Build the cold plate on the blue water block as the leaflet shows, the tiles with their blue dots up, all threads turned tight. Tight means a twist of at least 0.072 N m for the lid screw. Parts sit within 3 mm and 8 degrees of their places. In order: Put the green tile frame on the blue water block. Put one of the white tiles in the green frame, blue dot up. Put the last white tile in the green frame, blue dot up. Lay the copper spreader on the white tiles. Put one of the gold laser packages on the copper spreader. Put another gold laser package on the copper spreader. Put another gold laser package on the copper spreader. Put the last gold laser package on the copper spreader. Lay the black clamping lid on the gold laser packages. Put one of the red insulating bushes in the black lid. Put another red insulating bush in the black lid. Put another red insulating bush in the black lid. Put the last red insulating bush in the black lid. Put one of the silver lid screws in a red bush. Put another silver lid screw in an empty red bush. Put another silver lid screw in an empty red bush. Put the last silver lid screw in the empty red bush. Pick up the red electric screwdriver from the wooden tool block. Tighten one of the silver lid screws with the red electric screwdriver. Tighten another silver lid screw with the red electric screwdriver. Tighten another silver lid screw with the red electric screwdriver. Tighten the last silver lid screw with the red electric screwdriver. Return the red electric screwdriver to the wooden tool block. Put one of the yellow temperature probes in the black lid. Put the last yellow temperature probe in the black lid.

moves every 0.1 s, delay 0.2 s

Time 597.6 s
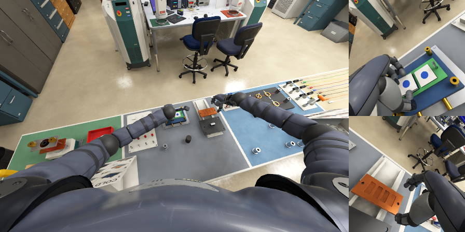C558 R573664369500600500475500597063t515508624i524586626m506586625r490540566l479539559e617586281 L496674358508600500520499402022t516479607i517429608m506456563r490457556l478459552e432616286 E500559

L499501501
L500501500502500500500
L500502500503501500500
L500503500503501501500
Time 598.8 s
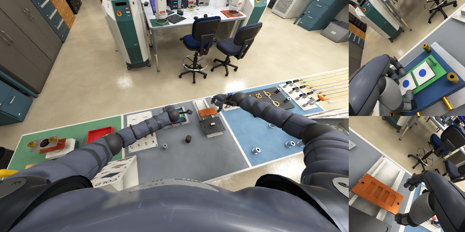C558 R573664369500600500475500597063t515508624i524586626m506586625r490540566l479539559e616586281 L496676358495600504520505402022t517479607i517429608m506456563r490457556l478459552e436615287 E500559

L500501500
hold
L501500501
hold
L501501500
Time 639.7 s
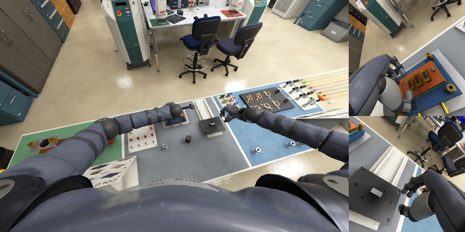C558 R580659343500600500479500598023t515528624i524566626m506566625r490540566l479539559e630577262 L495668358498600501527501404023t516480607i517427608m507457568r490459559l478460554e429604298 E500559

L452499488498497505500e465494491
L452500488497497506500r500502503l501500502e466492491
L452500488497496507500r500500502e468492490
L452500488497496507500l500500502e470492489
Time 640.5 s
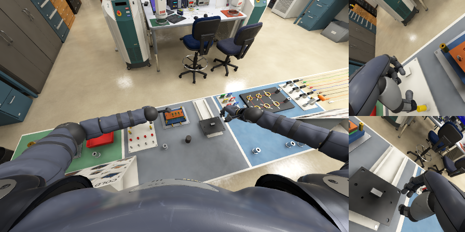C558 R580659343500600500479500598023t515528624i524566626m506566625r490540566l479539559e631577262 L454667347483598493536500407023t516480606i517427607m507457574r490460566l478460559e401598288 E500559

L459500490498497505500e478490487
L464503491498498504500e482491488
L470506493499498504500
L475509494499498503500
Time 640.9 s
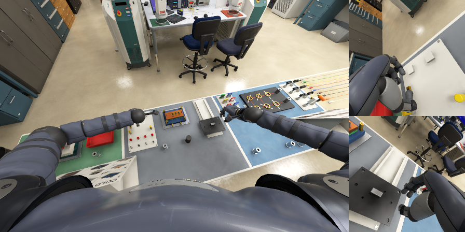C558 R580659343500600500479500598023t515528624i524566626m506566625r490540566l479539559e631577262 L434668343475596489540500409023t516480606i517427607m507457574r490460566l478460559e391594283 E500559

L483512496499499502500
L493514498
L498511499
L500505500
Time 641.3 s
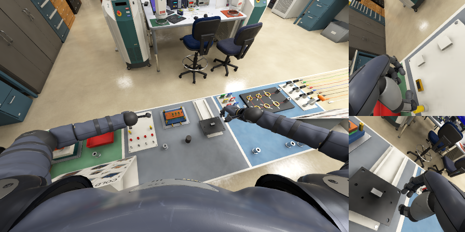C558 R580659343500600500479500598023t515528624i524566626m506566625r490540566l479539559e631577262 L425672340472595487542500409023t516480606i517427607m507457574r490460566l478460559e389594280 E500559

hold
hold
L501506499
L501512499
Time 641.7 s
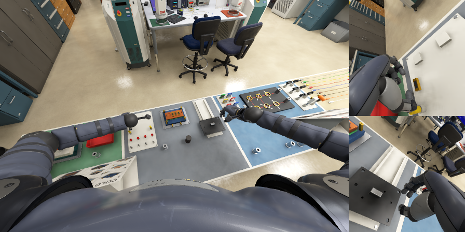C558 R580659343500600500479500598023t515528624i524566626m506566625r490540566l479539559e631577262 L425674340472595487542500409023t516480606i517427607m507457574r490460566l478460559e389594280 E500559

L501514499500501500500
L500513500
L500511500
L500508500
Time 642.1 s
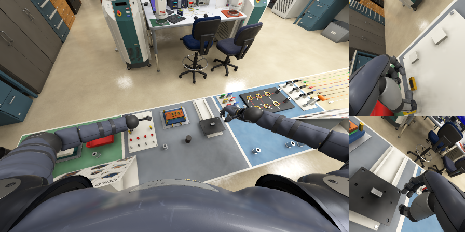C558 R580659343500600500479500598023t515528624i524566626m506566625r490540566l479539559e631577262 L425679340472595487541500409023t516480606i517427607m507457574r490460566l478460559e391597279 E500559

L500504500
hold
hold
Lt500496500i500504500
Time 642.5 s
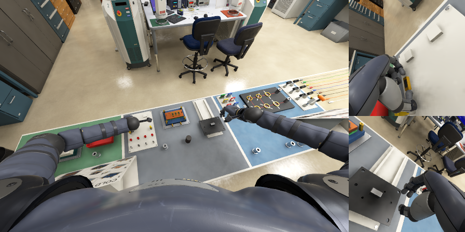C558 R580659343500600500479500598023t515528624i524566626m506566625r490540566l479539559e631577262 L425682340472595487541500409023t516480606i517427607m507457574r490460566l478460559e392598279 E500559

Lt501495500
Li501505500
Lt500497500i500505500
Lt500498500i500505500
Lt499500500i500500501
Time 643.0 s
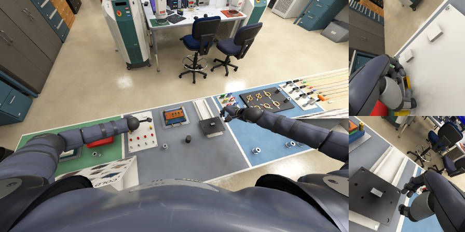C558 R580659343500600500479500598023t515528624i524566626m506566625r490540566l479539559e631577262 L425682340472595487541500409016t517475606i517431607m507457574r490460566l478460559e392598279 E500559

Lt500500499i500502499r500500499
Lt500497498i501505497m500500497r500500497l501500498
Lt501494498i501507497
Lm500500497r500500497l501499497
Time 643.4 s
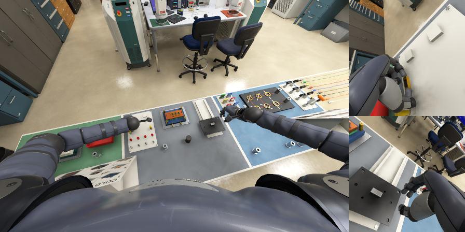C558 R580659343500600500479500598023t515528624i524566626m506566625r490540566l479539559e631577262 L425682340472595488541500409016t517475606i517433608m507457574r490460566l478460559e392598279 E500559

L500499500t501493498i502509497m500500497r500500497
L500498500m500500497l501500498
L500497500t500493498m500500497r500500497l500500498
L500494500i501509496m500500497l500500498
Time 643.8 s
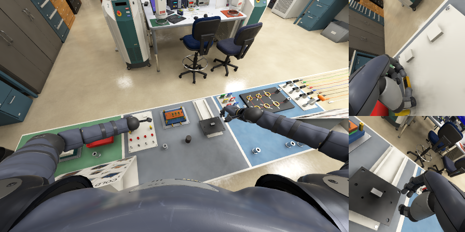C558 R580659343500600500479500598023t515528624i524566626m506566625r490540566l479539559e631577262 L425682340472595487541500409015t518474606i518433608m507457570r490460562l479460556e392598279 E500559

L500488500
L502475500500500499500m500500497r500499497l500499498e491487503
L505463501
L517461504499500499500
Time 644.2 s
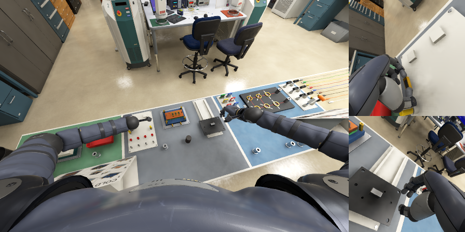C558 R580659343500600500479500598023t515528624i524566626m506566625r490540566l479539559e631577262 L425677340472595488541500409014t518475607i517434608m507457566r490460560l479460554e389595280 E500559

L531467508499500498500m500499498r500499498l500499498
L543480511499500497500
L550492513e532510525
L552499513499500498500m500499499r500498499e538511525
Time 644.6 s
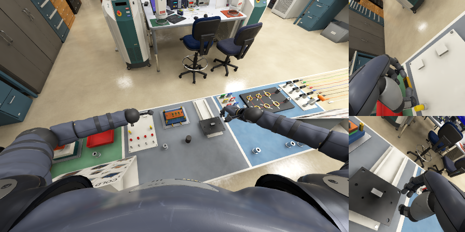C558 R580659343500600500479500598023t515528624i524566626m506566625r490540566l479539559e631577262 L435662343475596487541499409015t518475607i517434608m507456564r490459557l478458551e393593285 E500559

L552500514500500497500e540511522
L551500513500500497500e541510520
L550499513500500497500e541508518
L547499512e540505515
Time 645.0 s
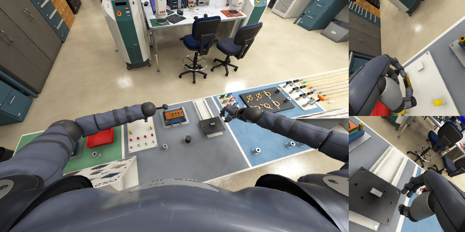C558 R580659343500600500479500598023t515528624i524566626m506566625r490540566l479539559e631577262 L458662348478597486541496409015t518474607i517434608m507455563r490457556l478458551e410598295 E500559

L544500511500500498500e539503513
L540500510500500498500
L536501509500500498500
L531504508500500498500
